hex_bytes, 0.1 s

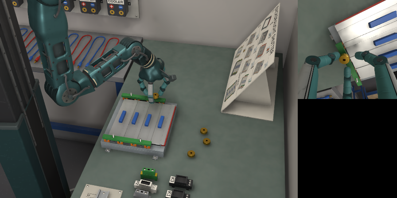R -20 949 1111, 1 100 0, -92 1 -38, 42, tips 0 -30 153, 26 15 153, -25 14 153. Base. Camera 1022, -2 66 75, 100 4 0

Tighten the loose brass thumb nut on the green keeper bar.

8428287FD800800800C8D800800800800800800800800800800800800
